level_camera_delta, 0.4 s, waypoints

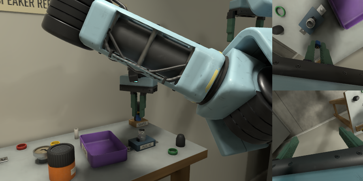R 368 -31 760, 0 100 0, -94 0 -35, 110. L 7 207 675, 0 100 1, -91 -1 41, 15. Base. Camera 298, 0 19 98, 100 0 0

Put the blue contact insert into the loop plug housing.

R500500500 L513487459499530500485 B500500500
